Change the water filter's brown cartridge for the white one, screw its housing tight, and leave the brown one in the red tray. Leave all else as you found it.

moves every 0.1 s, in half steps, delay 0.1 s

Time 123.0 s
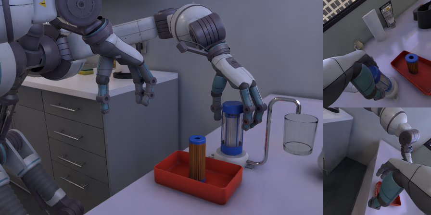C516 R476543416500600500573500569085t521505654i530611655m506611655e359492345 L545560429499600500425499566073t522489653i530396655m506395654e508496559

L500500496502400499500
L501500497504394498500e483472401
L499500498504392498500e478476384
L497500499504390498500e472480378
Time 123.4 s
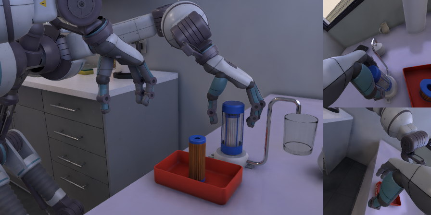C516 R476543416500600500573501569085t521505654i530611655m506611655e359492345 L546560429499600499400499509073t522489653i530396655m506395654e506494547

L499500498504390500500e468492373
L500500500504390500500t500497500i500502500m500502500e467508375
L500500500504390500500t500495500i500505500m500505500e460508380
L500502500504394500500t500495500
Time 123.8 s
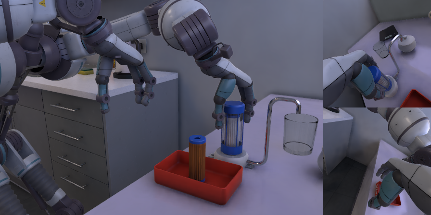C516 R476543416500600500573500569085t521505654i530611655m506611655e359492345 L546559429500600499423499436072t522488653i530396655m506396654e501492523

L497500499504412500500t500495500i500505500m500505500e464524407
L497502499503436501500t500496500i500505500m500505500e467506429
L498498501503464501500t500496500i500505500m500505500
Lt500496500i500505500m500505500
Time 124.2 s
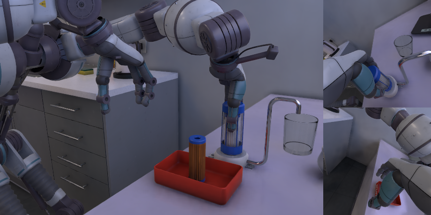C516 R476543416500600500573500569085t521505654i530611655m506611655e359492345 L545560429500600500476500403059t522482653i530403655m506402654e494496505

L498502501t500496500i500505500m500505500
Lt499496500i500506500m500505500
L499500498500502500500t499501500i500502500m500505500
L500500500500518500500i500500499m500505500
